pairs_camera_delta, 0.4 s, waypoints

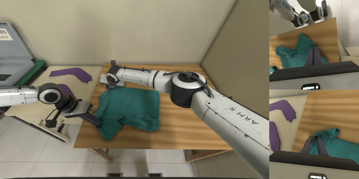R -171 -14 694, -32 24 92, 94 15 29, 25. L -197 176 527, 37 63 68, -93 19 32, 3. Base. Head 0 49. Camera 542, 0 -66 -75

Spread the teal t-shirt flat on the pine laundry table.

R: position x=+0 y=+0 z=+0 rotation rx=+0.0 ry=-0.1 rz=+0.0 grip=+5 | L: position x=+0 y=+0 z=+0 rotation rx=+0.0 ry=+0.0 rz=-0.1 grip=+27 | base forward=+0 left=+0 turn_left=+0.0
